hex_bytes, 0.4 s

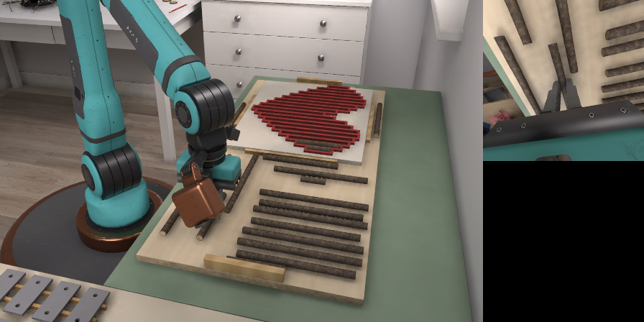R -71 572 743, 0 100 -1, 96 0 -29, 12. Camera 603, -1 52 85, 100 2 0

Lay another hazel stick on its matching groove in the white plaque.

86482E6CD80480578EFFF
